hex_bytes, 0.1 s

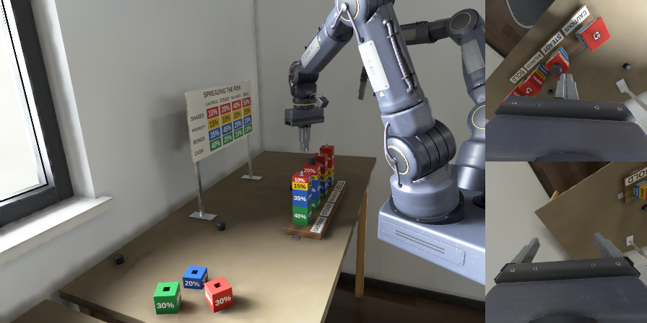R 528 169 1436, -11 98 13, -76 0 -65, 110. L 176 264 1002, 0 100 0, -94 0 -34, 0. Base. Camera 493, -2 29 96, 100 6 0

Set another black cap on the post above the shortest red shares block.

8008008008008008000007F991B8737FC8018D4AB2800800800
